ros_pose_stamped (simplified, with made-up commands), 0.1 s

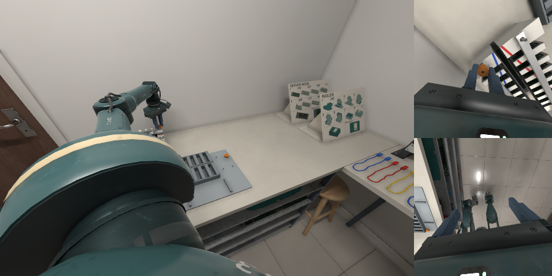R 398 -123 313, 0 0 -100, 0 -100 0, 110. L 260 780 134, 0 0 -100, -92 -38 -1, 23. Base. Head 54 36. Camera 81 71 538, 48 65 -59, 81 -59 0
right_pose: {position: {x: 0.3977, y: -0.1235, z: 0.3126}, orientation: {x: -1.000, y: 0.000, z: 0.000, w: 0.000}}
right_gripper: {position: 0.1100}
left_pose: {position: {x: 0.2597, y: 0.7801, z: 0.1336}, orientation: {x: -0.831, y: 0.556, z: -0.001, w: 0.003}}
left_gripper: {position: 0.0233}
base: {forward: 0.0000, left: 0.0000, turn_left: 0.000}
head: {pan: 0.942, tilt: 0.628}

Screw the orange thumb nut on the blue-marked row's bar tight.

right_pose: {position: {x: 0.3975, y: -0.1236, z: 0.3127}, orientation: {x: -1.000, y: 0.000, z: 0.000, w: 0.000}}
left_pose: {position: {x: 0.2585, y: 0.7798, z: 0.1336}, orientation: {x: -0.816, y: 0.578, z: -0.002, w: 0.002}}
left_gripper: {position: 0.0002}
base: {forward: -0.0001, left: 0.0001, turn_left: 0.000}
head: {pan: 0.939, tilt: 0.628}
